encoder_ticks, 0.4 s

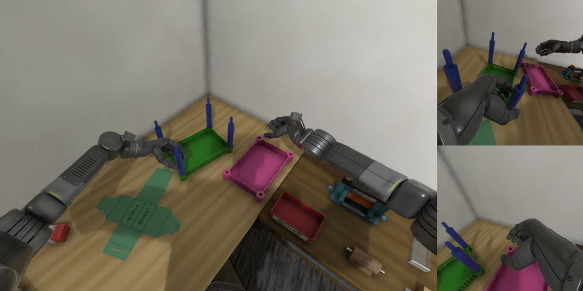R joints 57 31 -76 69 -149 18 -81, 659 -98 147, 28 72 -64, 95 -31 7, 37, tips 15 20 124, 21 72 126, 4 73 125, -13 73 121, -28 75 109. L joints 28 40 -30 70 105 -56 -13, 500 215 106, -22 -74 -63, -96 29 -1, 37, tips 16 -21 125, 25 -72 126, 4 -73 125, -12 -69 122, -28 -72 109. Torso joints 379. Base. Head 8 48. Camera 71 12 694, 66 9 -75, 14 -99 0
2700,2402,1184,2831,351,2253,1121,37,15,20,124,21,72,126,4,73,125,-13,73,121,-28,75,109,2367,2506,1705,2849,3245,1413,1899,37,16,-21,125,25,-72,126,4,-73,125,-12,-69,122,-28,-72,109,379,0,0,2048,2139,2594

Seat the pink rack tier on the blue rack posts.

2700,2402,1184,2831,351,2253,1121,38,16,20,124,21,73,126,4,73,125,-13,73,121,-28,75,109,2369,2515,1706,2865,3243,1412,1915,38,16,-20,125,21,-73,125,4,-73,125,-12,-74,122,-28,-75,110,379,0,0,2048,2138,2594
